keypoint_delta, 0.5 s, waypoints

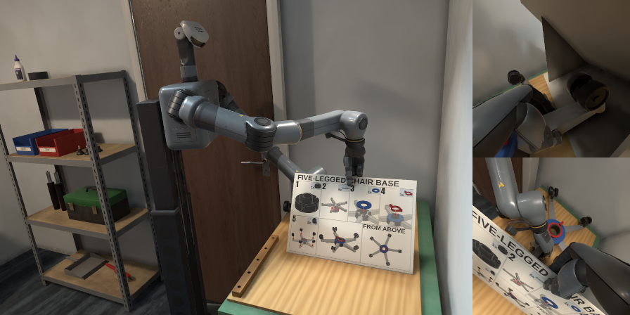R 364 468 1147, -21 86 -45, 36 50 78, 0, tips 17 39 124, 24 54 125, 6 54 125, -14 43 56. L 358 681 1228, -10 97 -23, -91 1 42, 31, tips 17 -22 124, 26 -69 124, 6 -70 125, -14 -43 56. Base. Camera 1545, -3 28 96, 99 10 0

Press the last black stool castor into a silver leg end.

R501490506494492488505507511t500490500i501511499m500510499r500499504 L500498501484500507514501494t500509500i501490500m500490500r500501504 B500500500
